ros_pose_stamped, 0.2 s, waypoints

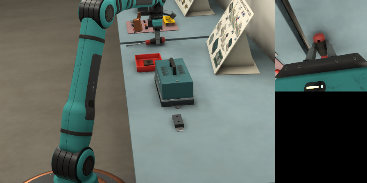R 701 504 21, 0 0 -100, -38 -93 1, 32. Base. Camera -268 -1447 782, 36 83 -43, 91 -42 -5
pose: {position: {x: 0.7007, y: 0.5042, z: 0.0207}, orientation: {x: 0.981, y: -0.193, z: -0.002, w: 0.003}}
gripper: {position: 0.0319}
base: {forward: 0.0000, left: 0.0000, turn_left: 0.000}

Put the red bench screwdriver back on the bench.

pose: {position: {x: 0.7013, y: 0.5046, z: 0.0188}, orientation: {x: 0.980, y: -0.197, z: -0.001, w: 0.001}}
gripper: {position: 0.0289}
base: {forward: 0.0000, left: -0.0006, turn_left: 0.000}
